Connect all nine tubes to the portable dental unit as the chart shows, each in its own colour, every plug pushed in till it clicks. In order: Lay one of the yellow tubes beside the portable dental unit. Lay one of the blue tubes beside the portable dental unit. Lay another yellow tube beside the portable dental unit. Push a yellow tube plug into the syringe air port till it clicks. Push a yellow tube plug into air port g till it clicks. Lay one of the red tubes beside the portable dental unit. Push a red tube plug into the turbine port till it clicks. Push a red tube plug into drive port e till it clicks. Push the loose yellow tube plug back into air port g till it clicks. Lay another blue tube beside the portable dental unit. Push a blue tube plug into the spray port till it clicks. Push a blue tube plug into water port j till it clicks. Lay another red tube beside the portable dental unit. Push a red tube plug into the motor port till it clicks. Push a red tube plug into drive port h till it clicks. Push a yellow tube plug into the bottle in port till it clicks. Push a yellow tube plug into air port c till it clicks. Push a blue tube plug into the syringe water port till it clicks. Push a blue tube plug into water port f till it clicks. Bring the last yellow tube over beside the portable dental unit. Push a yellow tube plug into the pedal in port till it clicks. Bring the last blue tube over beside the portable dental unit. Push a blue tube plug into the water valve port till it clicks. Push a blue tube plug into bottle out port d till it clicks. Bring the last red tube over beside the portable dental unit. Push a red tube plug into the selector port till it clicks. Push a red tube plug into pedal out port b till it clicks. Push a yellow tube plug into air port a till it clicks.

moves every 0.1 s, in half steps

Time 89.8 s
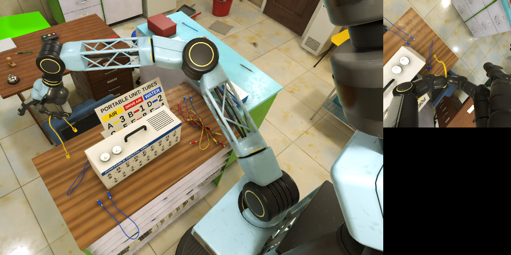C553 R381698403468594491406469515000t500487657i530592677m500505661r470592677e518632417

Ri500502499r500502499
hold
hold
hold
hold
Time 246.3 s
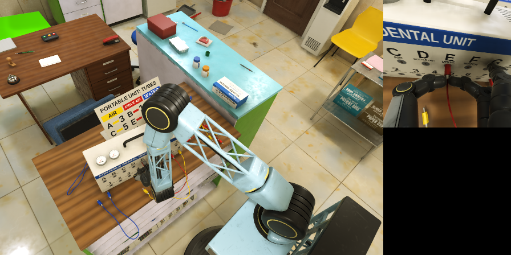C553 R466797401464561570584490553001t500487656i530598675m500512660r470608671e494642371

R497500503t500502497i500506497m500490493r500505496
R503498497t500492502i500520488m500505499r500512491
R508494491t500488503i500524484m500511500
R511480480t500487503m500513501r500510492
R514470471500498500500t500492500i500510492m500509501r500507494
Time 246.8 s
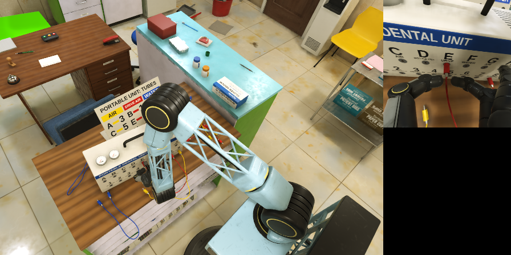C553 R468795399464561570585490552019t500478659i530620661m500520660r470620662e494640370

R515482459500492497500t500497499i500505496m500503500
R515506450500484497500r500504496
R514538442501476496500m500499500
R514558436501472496500
R514564436503470497500r500504496e456582480
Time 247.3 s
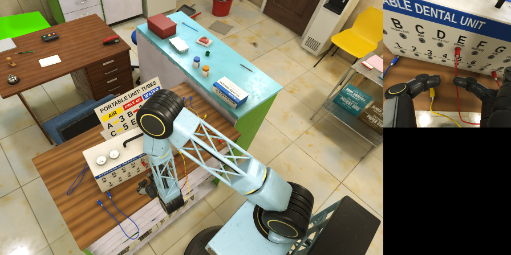C553 R472800384454562564574487566024t500475657i530625657m500523660r470621660e489646366

R514560442504472499500r500503497e459584477
R512548453503478500500e469568481
R508534469501486501500
R507518484500492500500r500503497
hold
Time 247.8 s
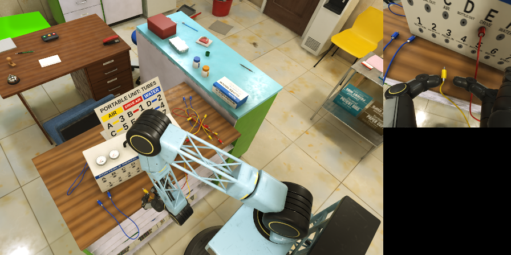C553 R474811373444561556561484578024t500475658i530625657m500522660r470620661e482662362

R500500497r500503497
Rr500503497
Rr500503497
Rr500503497
R499502501501500501500r500503497
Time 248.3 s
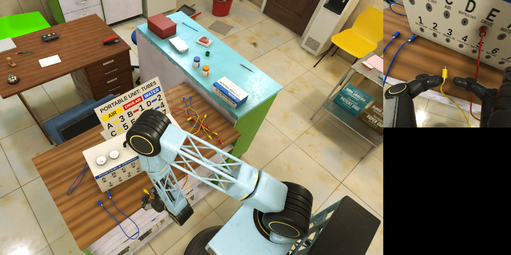C553 R474811373444561556561485578024t500475658i530625657m500522660r470617664e482662362

R492514509504498504500
R482528516507498507500r500505496
R479536516507498507500
R482536513507498507500r500505496
R490534507r500505496
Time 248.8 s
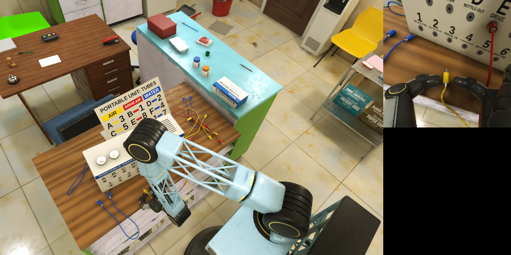C553 R469819376440554559561483578024t500475658i530625657m500522660r470621661e479673362

R496528504r500504496
R499516501
R501508501500500500500r500504496
Rt500503501m500497501r500504497
Rt500505501m500496501
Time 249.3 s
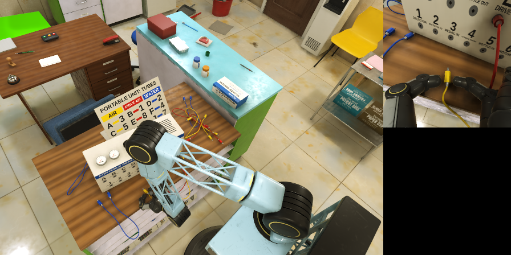C553 R469822376439554558561485578021t500476657i530625657m500521660r470623659e479677362

Rm500495500
R503506503t500505500m500494499
Rm500495500
Rt500504500m500495500
R503506503504500499500t500504500m500495500
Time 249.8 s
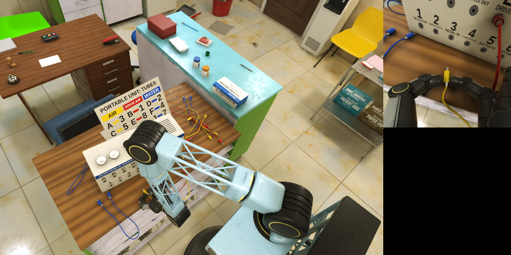C553 R469822376439554558561485578011t500480658i530625657m500514660r470625657e479677362

Rt500505500m500501500
Rt500505499m500502500
Rt500501499m500499500
Rt500505496i500497503m500489495r500497503
Rt500510493i500493506m500481489r500493506
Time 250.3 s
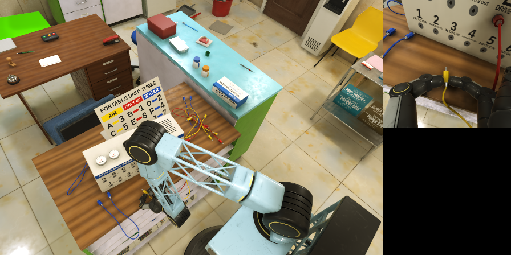C553 R469822376439554558561485578007t500482658i530624658m500512660r470624658e479677362

Rt500515491i500493506m500477485r500493506
Ri500492506m500476485r500492506
Ri500492506r500492506
Rt500516491i500492506m500476484r500492506
Ri500492505r500492506
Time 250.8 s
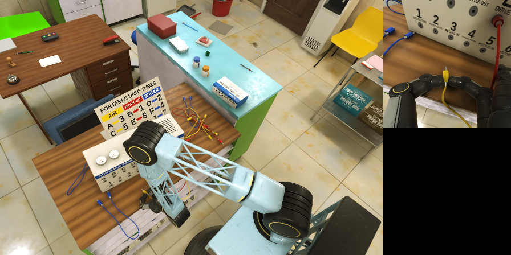C553 R469822376440554559561484578007t500481658i530611668m500512660r470619662e479677362

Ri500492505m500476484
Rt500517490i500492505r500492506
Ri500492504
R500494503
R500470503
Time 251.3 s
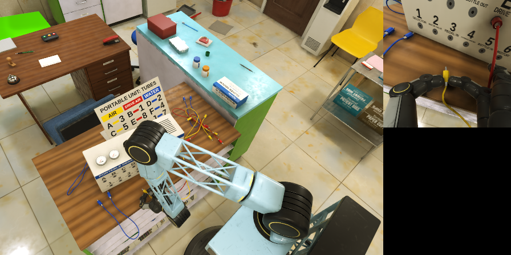C553 R469820377440554559561483578007t500482658i530599674m500512661r470613666e479676362

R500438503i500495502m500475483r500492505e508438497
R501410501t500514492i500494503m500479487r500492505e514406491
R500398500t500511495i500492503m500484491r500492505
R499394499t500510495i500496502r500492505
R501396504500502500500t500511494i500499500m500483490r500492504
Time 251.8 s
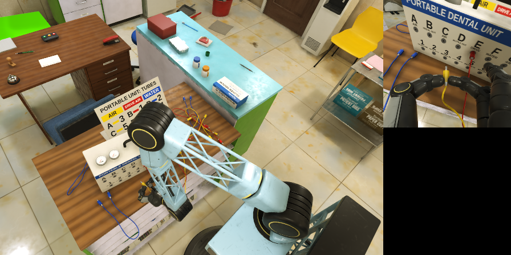C553 R469795377439554559561484578005t500483659i530592677m500511661r470602673e484651360

R509402511499504499500t500513492i500502499m500481487
R520420525493510496500t500515491m500478485e557392502
R542452552486520495500t500516490m500475483r500497501e561412523
R559480571483528492500t500516489r500497501
R565494579481532490500
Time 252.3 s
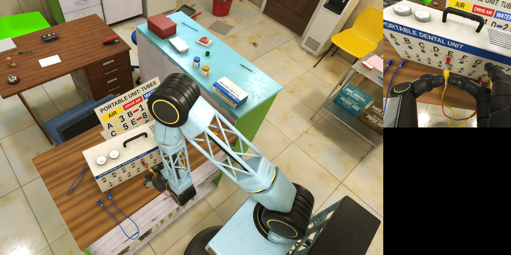C553 R480781389452563561572488568005t500483659i530594676m500511661r470595676e499626365

R567500578483534492500
R565504577486534492500
R554522571489530492500
R528558555493518493500
R504574540497508494500
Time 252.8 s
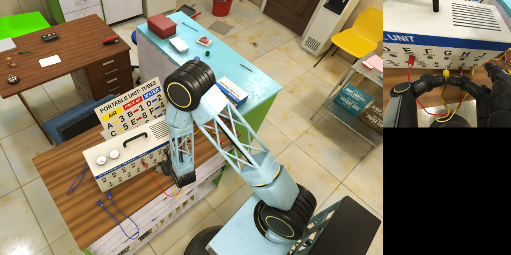C553 R493789407472572563586490550005t500483659i530594676m500511661r470594676e509623378

R487554534
R484526526
R490510516
R494504506m500476484
Rt500513492i500499501m500481488r500498501
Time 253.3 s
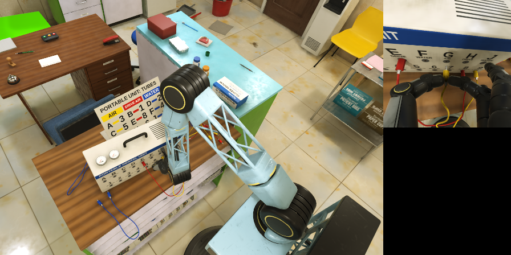C553 R490795412473572564586489549005t500483659i530594676m500511661r470594676e507631382

Rt500509494i500497502m500487492r500496502
Ri500498501r500498501
Ri500500499
R500500503497502500500i500502499r500502499
R497498506494504497500
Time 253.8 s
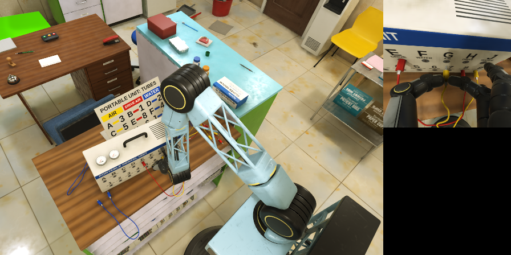C553 R490795412474573563587490548005t500483659i530593677m500511661r470593677e507630382

R496498507491506495500
R496496507489506495500
R494496506490504496500r500501500
R499498504494502497500m500486491
R499500501497502497500m500487492
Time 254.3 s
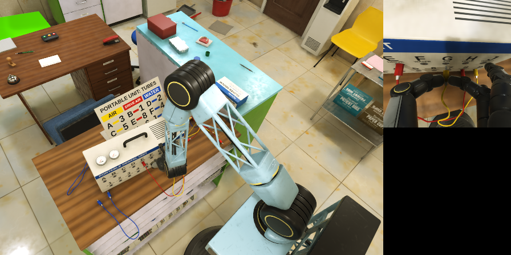C553 R489795414479578558588490546006t500482659i530594676m500512661r470595677e510626381

hold
hold
R501498501
hold
hold
R497498503
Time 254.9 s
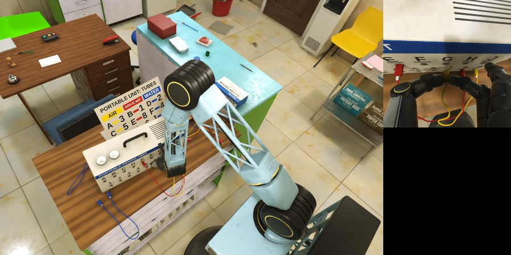C553 R489794414479579558588489546006t500483659i530594676m500512661r470594677e510625380

R497498506
hold
hold
hold
R497498503499500499500
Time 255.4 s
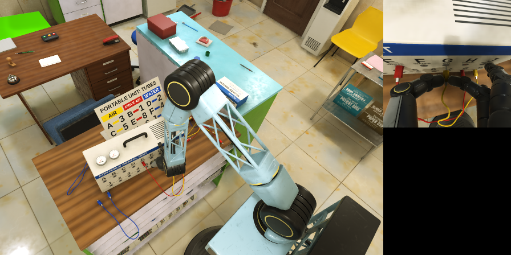C553 R489794414480579558588489546006t500483659i530594676m500512661r470594677e510625380

R494498506496500499500
R494500506
R497500506
R496500507m500486491
R495500509t500511493m500483490e493502493
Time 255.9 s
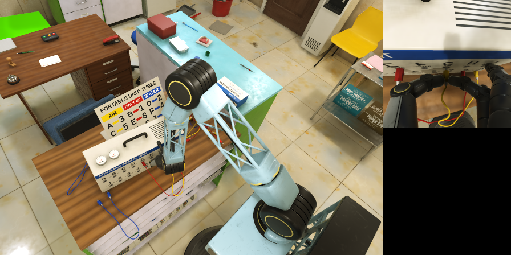C553 R487794416480580557589490545006t500483659i530595676m500512661r470594677e511624380

R495500511t500512492m500481488e493502493
R493500513t500514491m500479486e500502500
Rt500515490m500477484e503502503
Rt500516489m500475482
hold
hold
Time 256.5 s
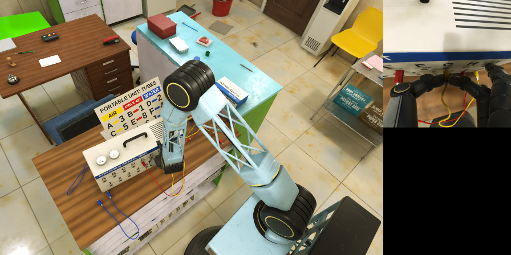C553 R487794416481580557589490544006t500483659i530595676m500512661r470594677e509624379

R499500507m500475483
R500500503t500513492m500480488
R501500501t500504498m500493497
Rt500499500i500501500m500500499
R500500503i500501500m500501500
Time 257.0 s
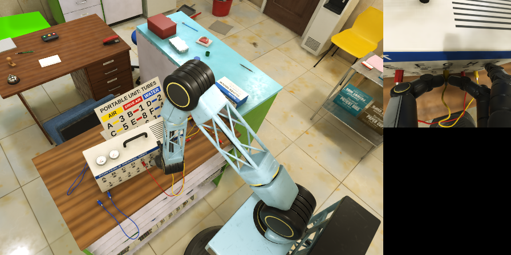C553 R487794416481580557589490544006t500482659i530595676m500512661r470594677e509624379

Rt500498500
Rm500502500
Rt500496500m500504500
Rm500504500
Rt500498500i500500499
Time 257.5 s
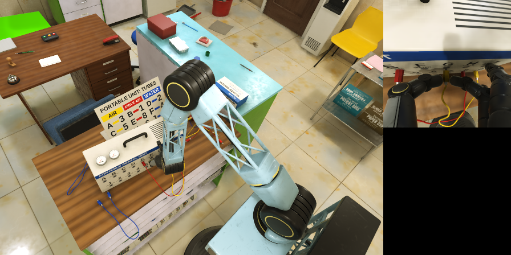C553 R487794416481580557589490545013t500479659i530595676m500516661r470594677e509624379

hold
R500500503m500501500
R501502499507494504500
R506502494514490508500
R510502487521488512500i500499501
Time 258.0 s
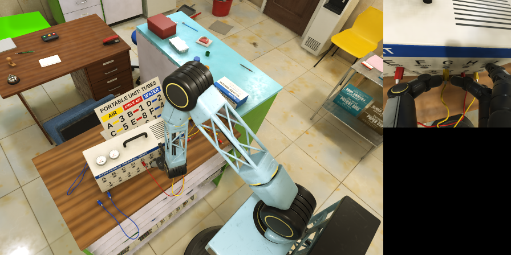C553 R488794415475575562587490547015t500478659i530595675m500517661r470594677e509627381

R511502483526488514500
R510504481523488514500t500501500i500507497m500501500r500507496
R507508487520490511500t500502499i500518490m500501499r500517491
R507516496i500520489r500517491
R504522499i500519487m500500499r500516490
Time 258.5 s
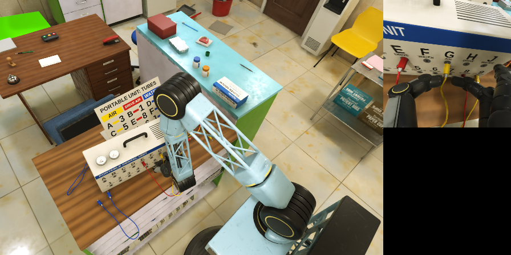C553 R490796413464562570585489552014t500480658i530613666m500518661r470611668e502640383

R503514500501500501500i500513490r500511492
Rt500501500i500509493r500510491
Rr500509492
Rt500502500i500503498m500498500
Rt500501500m500499500
Rt500504498i500499501m500494497r500503497
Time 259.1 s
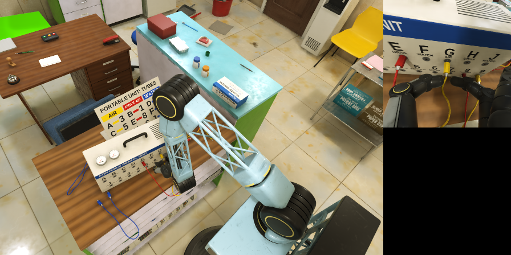C553 R490797413464561570585489552012t500481658i530624658m500516660r470620661e501643383

R500500500t500501500i500501499m500498500r500504496
Rt500501499m500498499
Rt500506497i500499501m500491496r500502498
Rt500501500i500501499m500500501r500505495
Rt500501500m500499500r500505495
